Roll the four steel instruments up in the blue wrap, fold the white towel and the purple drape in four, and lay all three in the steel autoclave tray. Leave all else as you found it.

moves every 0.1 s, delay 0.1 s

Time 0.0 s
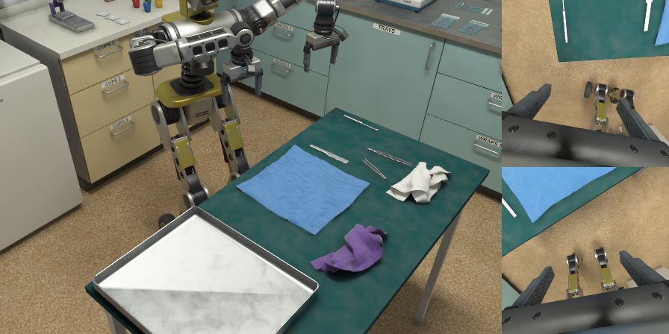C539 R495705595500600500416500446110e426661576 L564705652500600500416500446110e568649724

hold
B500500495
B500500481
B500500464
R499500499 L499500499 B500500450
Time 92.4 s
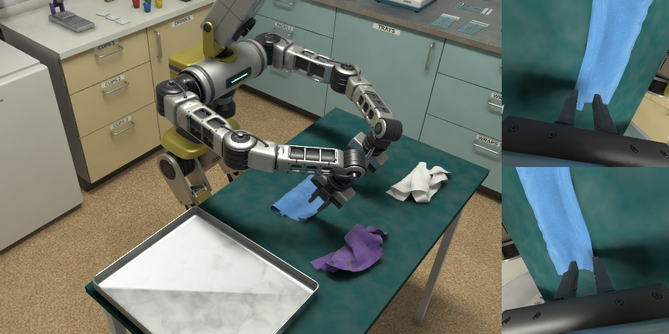C539 R548740510469591527570541441037e492687501 L580739548469591526427459555025e580686605

R499492517495501494506 L510489508497489492500
R499492517496500494500 L511488508498489492500
R499493517496500494507 L511488508498490492500
R500494517495500494500 L512489508498490492500
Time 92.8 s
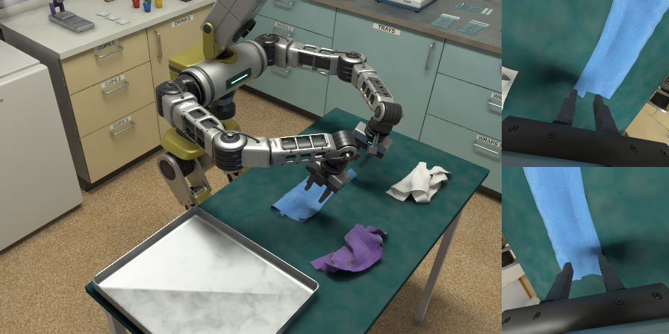C539 R548736518478596519573529438050e488685498 L585734552478596518414472543028e585683614

R500496517495500494504 L514490508498489492504
R500499518495500494500 L516491508497488492500
R499501518496500495504 L517492508497487493503
R499503519496500495500 L519494508497486494500
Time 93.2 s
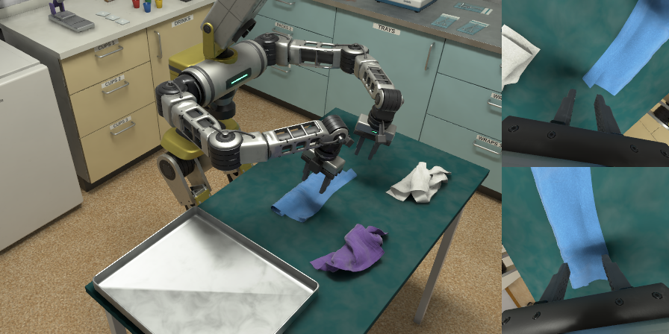C539 R548735526487599511575517436058e487684497 L591730555487599511405484528035e587680622

R500505519496500495504e502498501 L521495507497486495500
R500506520496500495500e503496502 L521494507497486494500
R499506520496500495504e503498502 L521494508497486494505
R499506520496500495500 L521495508497486494500
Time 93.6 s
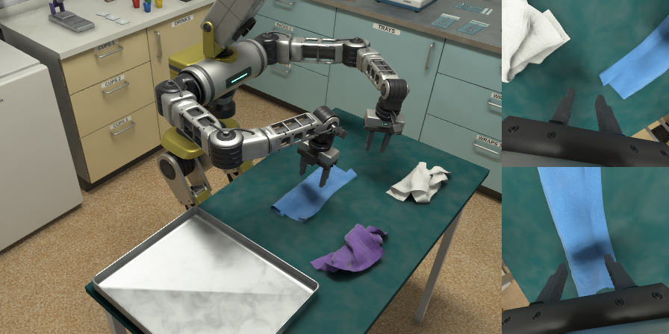C539 R548737534495600504575507435066e488683497 L600727559494600504400494507040e589678628

R500505518496500495500 L520495508497487494500
R500503511 L512497505498492497500
hold
hold
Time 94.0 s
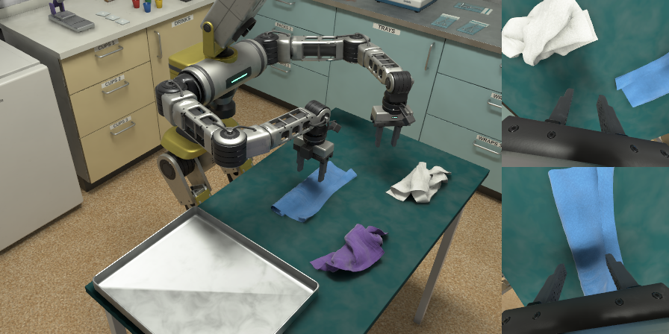C539 R548739541500600500576500434066e489683498 L607725561500600499400500492040e589677631

R500500500
R500501500500500500497
R499506501
R499511501500500500497
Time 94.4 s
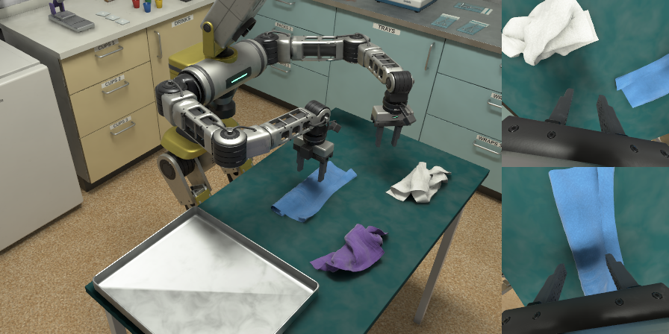C539 R548739541500600500576500435063e489683498 L607725561500600500400500492040e589677631

R499513501
R500512500500499500500
R500507500
hold
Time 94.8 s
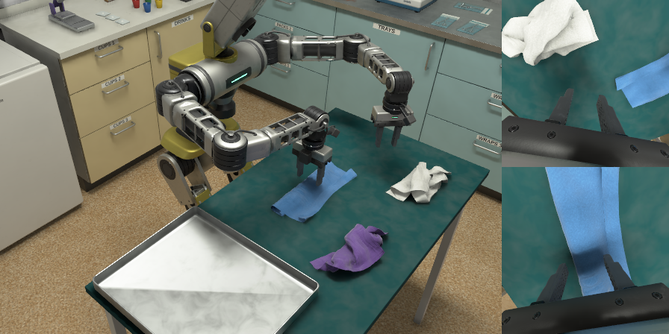C539 R547745541500600500576500435060e489686498 L607725561500600500400500492040e589677631

hold
hold
R500502500
R500504500
R500504500
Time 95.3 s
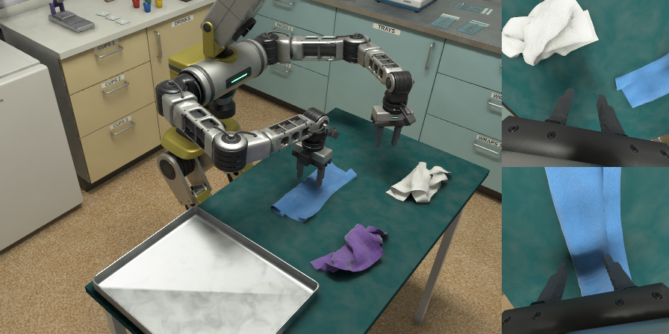C539 R547746541500600500576500435060e489687498 L607725561500600500400500492040e589677631

R500504500
R500504500
R500504500
R500505500
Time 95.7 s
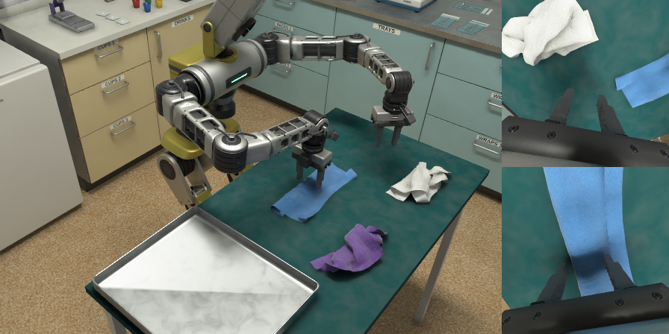C539 R547748541500600500576500435060e489688498 L607725561500600500400500492040e589677631

R500505500
R499504500
R499504500
R500504499
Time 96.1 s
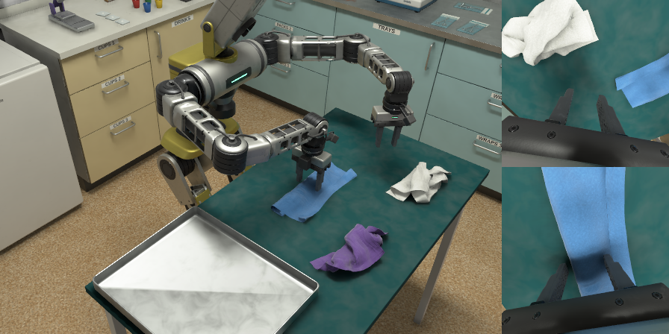C539 R547750541500600500576500435060e489689498 L607725561500600500400500492040e589677631

R500505499
R500505500
R500504500
hold
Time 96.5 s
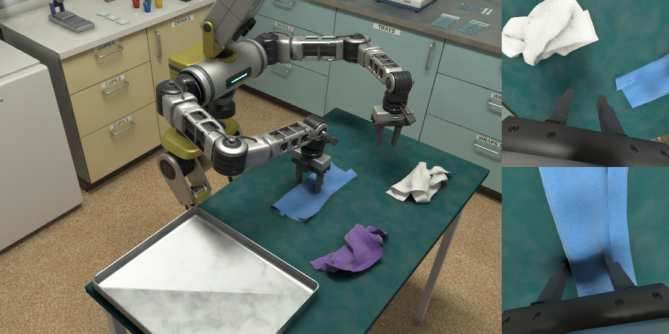C539 R547752541500600500576500435060e489690499 L607725561500600500400500492040e589677631

R500501500500500501500
hold
hold
hold
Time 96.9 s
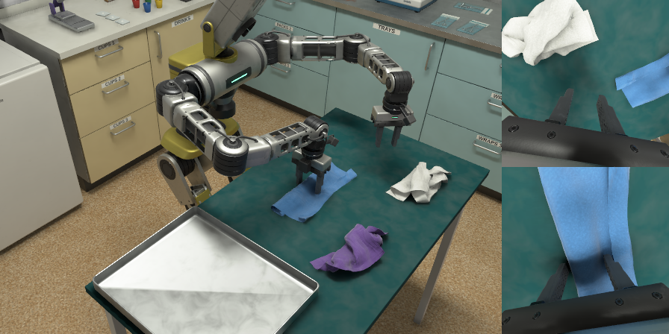C539 R547752541499600500576500435060e489690499 L607725561500600500400500492040e589677631

R500500500500500500497
hold
R500500500500500500497
hold
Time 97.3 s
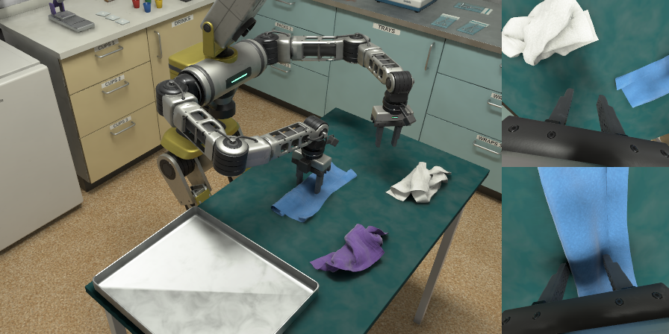C539 R547752541499600500576500435054e489690499 L607725561500600500400500492040e589677631

R500500500500500500497
hold
R500500500500500500497
hold
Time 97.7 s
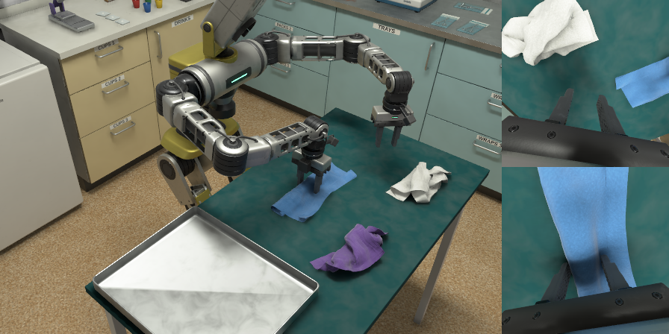C539 R547752541499600500576500435048e489690499 L607725561500600500400500492040e589677631

R500500500500500500497
hold
R500500500500500500497
hold
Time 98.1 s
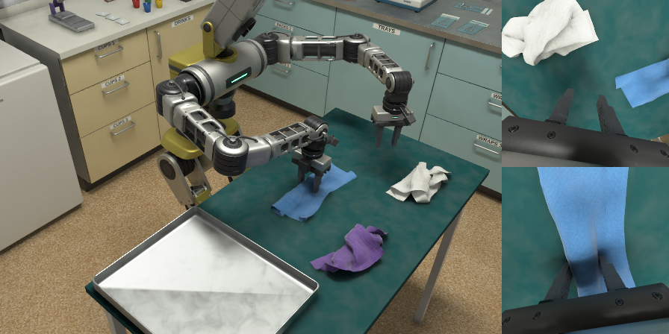C539 R547752541499600500576500435042e489690499 L607725561500600500400500492040e589677631

R500500500500500500497
hold
R500500500500500500497
hold
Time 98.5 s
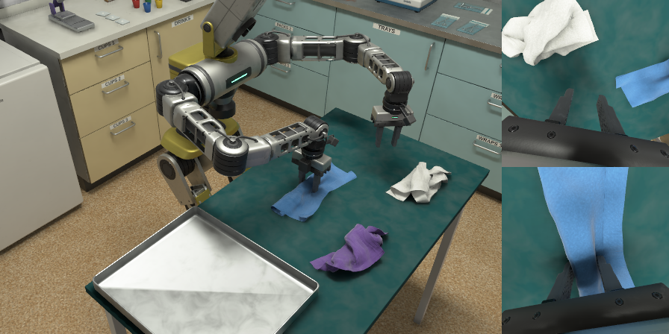C539 R547752541499600500576500435037e489690499 L607725561500600500400500492040e589677631

R500500500500500500497
hold
hold
hold
R500496500
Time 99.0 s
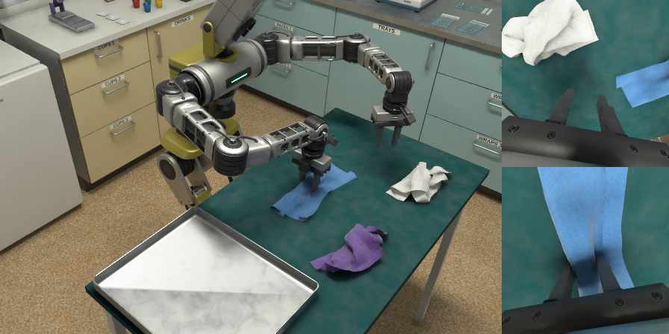C539 R547752541499600500576500435036e489690499 L607725561500600500400500492040e589677631

R500492500
R500490500500501499500
R500489500
R499488500
